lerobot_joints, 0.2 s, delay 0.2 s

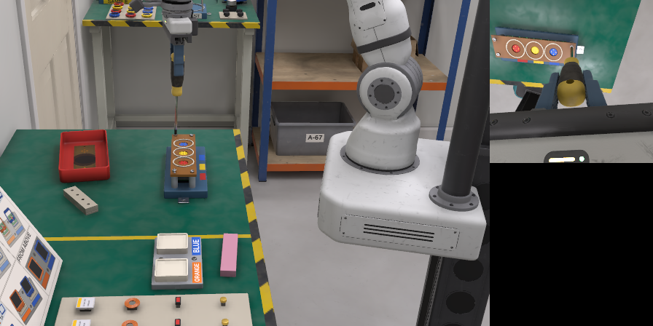R joints 12 18 108 0 53 142, 530 -100 228, 1 0 -100, 44 -90 1, 31. Torso joints 500. Base. Camera 135 1241 691, 15 -88 -45, -98 -19 4
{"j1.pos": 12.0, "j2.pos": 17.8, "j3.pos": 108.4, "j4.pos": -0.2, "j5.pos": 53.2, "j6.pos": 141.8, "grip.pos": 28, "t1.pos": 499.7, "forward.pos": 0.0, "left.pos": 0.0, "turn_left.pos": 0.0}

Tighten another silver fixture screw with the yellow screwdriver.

{"j1.pos": 12.0, "j2.pos": 17.4, "j3.pos": 108.4, "j4.pos": 0.0, "j5.pos": 53.7, "j6.pos": 159.1, "grip.pos": 0, "t1.pos": 499.5, "forward.pos": 0.0, "left.pos": 0.0, "turn_left.pos": 0.0}
